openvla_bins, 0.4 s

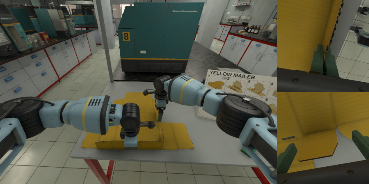R 121 124 662, -1 81 59, 2 -59 81, 110. L -28 251 503, 0 80 60, -1 60 -80, 3. Base. Camera 1393, 0 -80 -60

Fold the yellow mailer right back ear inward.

128 128 128 128 128 128 255 128 129 132 128 128 128 0 128 128 128
